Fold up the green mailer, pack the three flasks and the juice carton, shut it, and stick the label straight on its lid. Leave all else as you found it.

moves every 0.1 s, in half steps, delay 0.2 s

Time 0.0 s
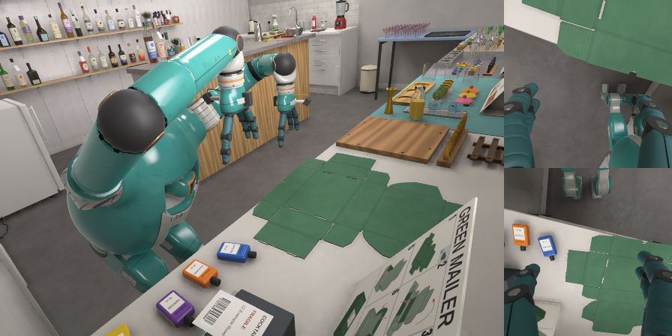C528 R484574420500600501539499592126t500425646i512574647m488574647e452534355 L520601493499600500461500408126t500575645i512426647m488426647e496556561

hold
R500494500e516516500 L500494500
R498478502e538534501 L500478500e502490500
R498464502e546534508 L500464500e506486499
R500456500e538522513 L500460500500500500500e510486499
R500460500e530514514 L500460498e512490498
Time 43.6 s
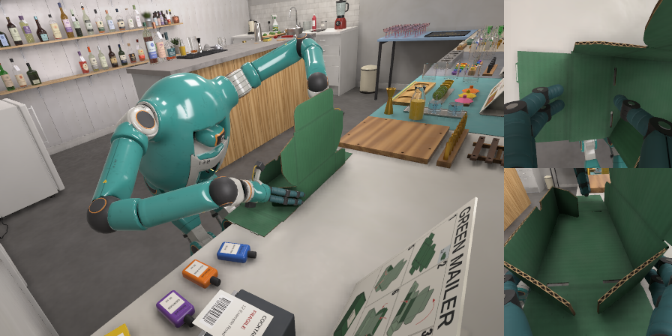C528 R506623440558547567576498435126t500408634i512582640m488581642e398605399 L560620500508595471438482424066t500543645i512460646m488460647e549543587

L605494489516504514500e518502431
L570508452511504523500e524514402
Ri500494503m500486506 L527516434504504526500e521522404
L484516456494502517500e509514462
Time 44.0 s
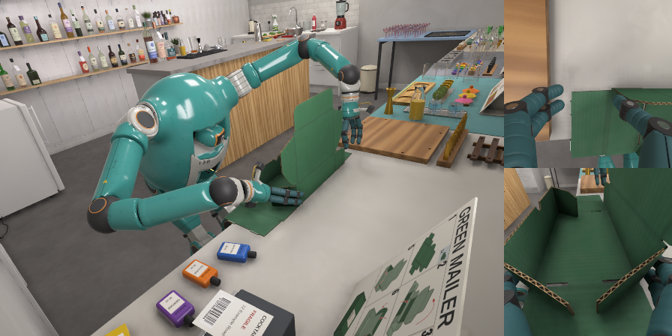C528 R506623440558547567576498435126t500408634i512582640m488580642e398605399 L580619501499598480438484423065t500542645i512460646m488460647e550543581

R500504500 L452514491488498502500
L439506515481494482500
Ri500493504m500487505 L437502523477490467500
L432500516476490463500
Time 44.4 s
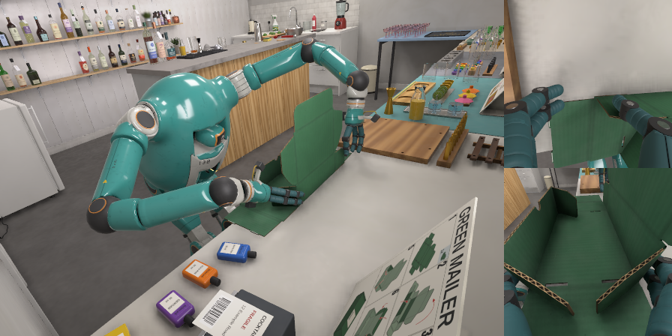C528 R506623440558547566576497435126t500408633i512581641m488580643e398605399 L575622494492597475439476425064t500542645i512460646m488460647e553545572

L425500497477492467500
Rt500509506i500491504m500488505 L422502479479492469500
L431504455478492471500t500501500
R502504502502502502500t500511507m500490504 L441506430478494473500t500504500e517496421
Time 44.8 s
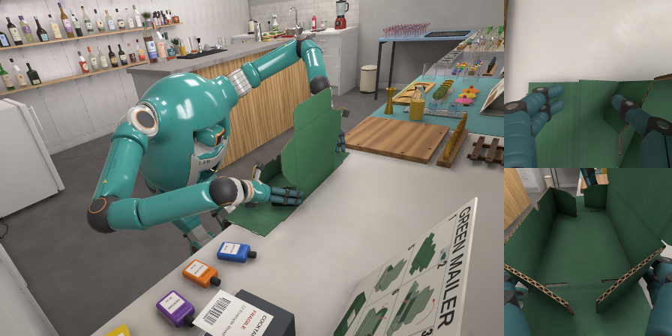C528 R506623440558547567576497436126t500407633i512581641m488579643e398605399 L561622495519589459438479424062t500539645i512460646m488460647e549543587

L468502420483494478500t500505500
Rt500512507i500491504 L494500430488496486500t500506500
L502500498500500502500
L496496571513506520500
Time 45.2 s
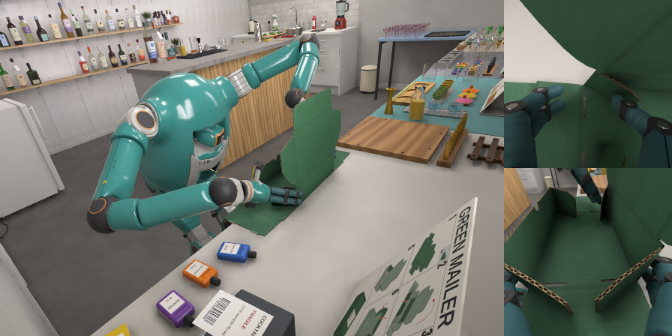C528 R506623440558547567576497435126t500406633i512580642m488579643e398605399 L551622480537578449438479424064t500541645i512460646m488460647e551542574

L502490609517508532500
L510486614516510540500t500500501
L521480616512510541500t500498500
L532476621507510535500
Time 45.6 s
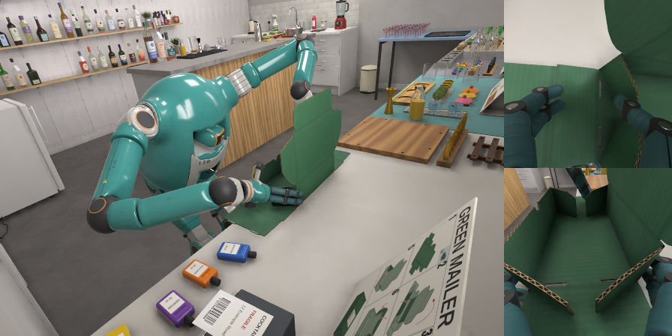C528 R506623440558547566576497435126t500407633i512580642m488579643e398605399 L551621495521586454439475425067t500544645i512460646m488460647e549542586

Ri500490504m500491503 L532490625501500536500
L530512623494482539500t500499500
L529534619490464542500
L526550611486454542500
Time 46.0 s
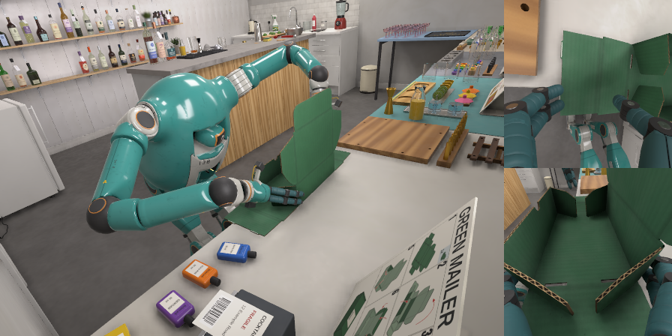C528 R506623440558547567576497435126t500407633i512580642m488579643e398605399 L556618522495589455447460425065t500542645i512460646m488460647e537551614

L515540575490464530500
L506518529
L503504504500496502500
Rm500492503
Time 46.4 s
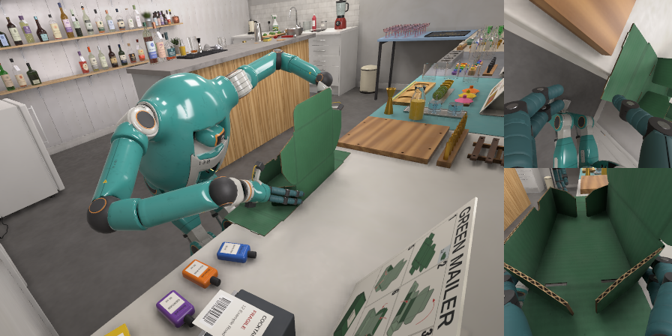C528 R506623440558547567576497435126t500407633i512580642m488579643e398605399 L560626542487583445481444420065t500542645i512460646m488460647e523559630

Rt500510506i500491504m500493503
Rt500504503i500496502m500497501
Rt500499500i500501500m500501500
Rt500498499i500502499m500502499
Rt500498497i500502498m500503498
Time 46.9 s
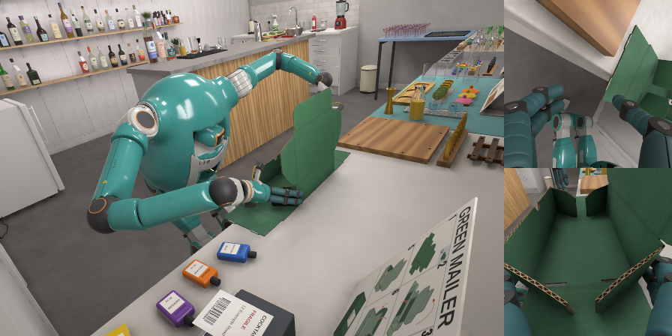C528 R506624440558547567576498435126t500405633i512581642m488580643e398605399 L560626542487583445482444419065t500542645i512460646m488460647e523559630

Rt500499498
Rm500501499
Ri500499500
hold
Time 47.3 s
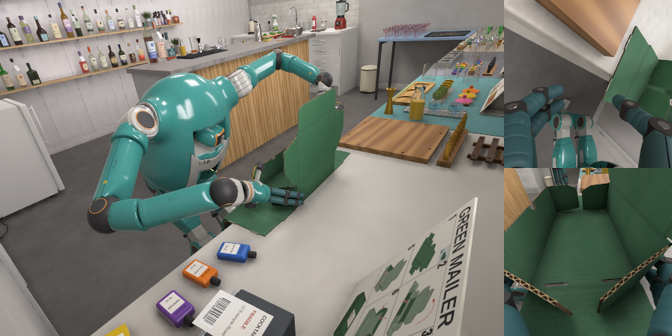C528 R506624440558547567576498435126t500402629i512584639m488583641e398605399 L560626542487583445482444419065t500542645i512460646m488460647e523559630

Ri500498501
hold
Rt500502502
hold
Rt500503502i500497502
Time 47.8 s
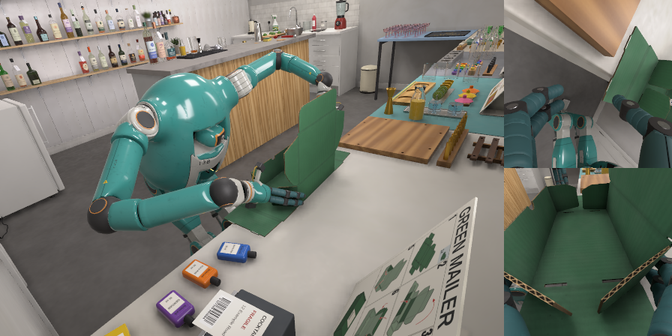C528 R506624440558547567576498435126t500402629i512585639m488583641e398605399 L560626541487583445481444419065t500542645i512460646m488460647e523559630

hold
Rt500502502i500504499m500501500
Rt500499500i500504498m500498502 L498526502496500501500
Ri500504498 L497560507488498502500
Rt500503502i500498501m500499500 L494576503484496504500e514490488
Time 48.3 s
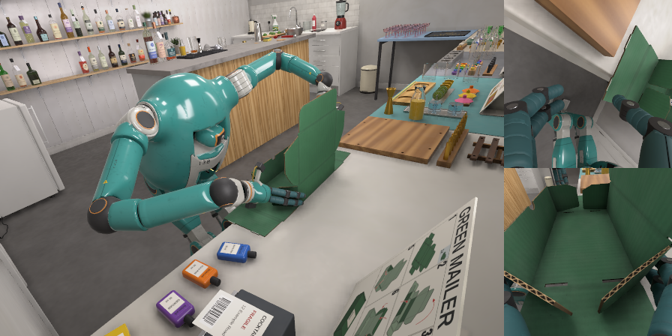C528 R506624440558547567576498435126t500403630i512586639m488584640e398605399 L560626541487583445481444419065t500542645i512460646m488460647e523559630

Rt500509506i500491505m500496502 L491574495486498504500e527480476
Rt500514509i500486507m500491504 L485552482490498501500e529484474
Rt500515509i500485507m500488505 L481526468492498501500e525488476
Rm500489504 L481488466494498499500
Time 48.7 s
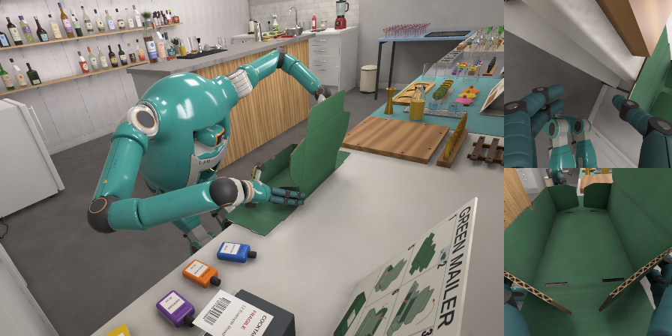C528 R506624440558547567576498435126t500403630i512589637m488584641e398605400 L559641541486577438484436425065t500542645i512460646m488460647e526557627

Rt500511506i500491504m500488505 L482452472495500497500
R500502502i500492504 L484426472493500495500
Rm500488505 L483416468493502493500t500505501
L486418458493504491500t500506501
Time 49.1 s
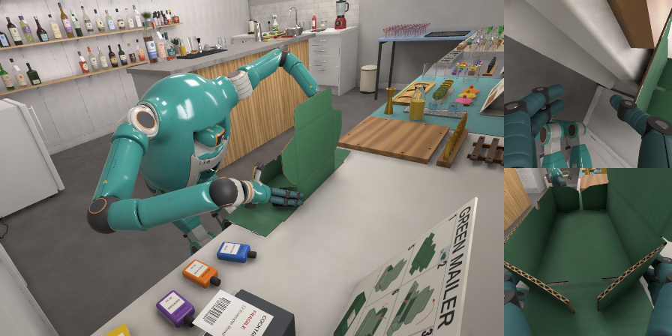C528 R506624439558547567576498435126t500408634i512582641m488580642e398605399 L555639536488574433485432428060t500537645i512460646m488460647e527555626

L486424447492508489500
L487434437490510487500t500504500
L484442430488510488500t500504500
L483454422486508490500
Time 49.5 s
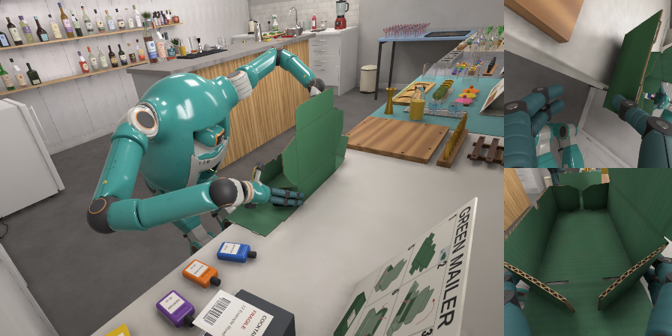C528 R506624440558547567576498435126t500408634i512583641m488581642e398605399 L553621526490570429478429433064t500541646i512460646m488460647e523554628

Rt500511507i500488505 L482466418485508492500
Rt500510506m500486505 L485480413485506492500
L489490411488504490500
L490500419494502487500
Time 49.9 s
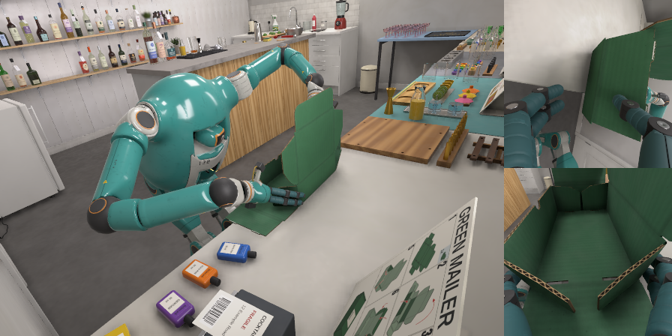C528 R506624440558547567576498435126t500408634i512582641m488580643e398605399 L549610507491562422467424443066t500543646i512460646m488460647e534552618

L494508428500500486500
L493510438504498483500t500501499
L495510450509494480500t500500499
L496510460511490478500t500499500
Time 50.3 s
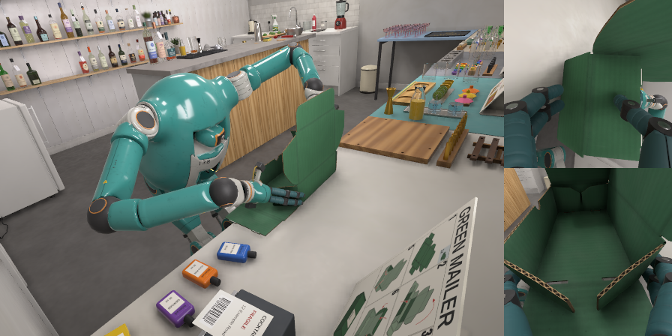C528 R506624440558547566576498435126t500408634i512581641m488580643e398605399 L547611490495561421458427446067t500544646i512460646m488460647e544552605

L501512464511490478500
L502508473508492485500
L502502488t500498500
L501502496502498498500i500501500
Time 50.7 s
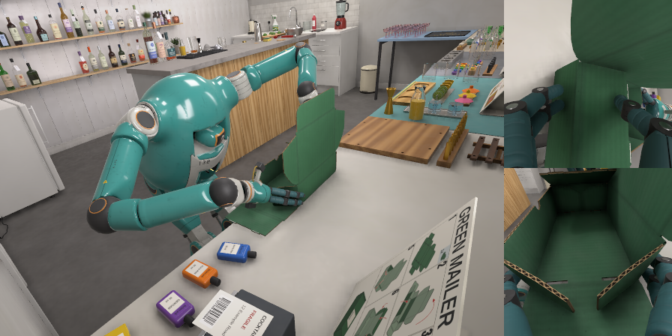C528 R506624440558547566576498435126t500408634i512581641m488580643e398605399 L547613482508566425452437440067t500544645i512460646m488459647e548551596

Rt500510505i500491504m500485505 Lt500495500i500504500m500505500
Lt500494500i500505500m500506500
hold
L502506498505500495500
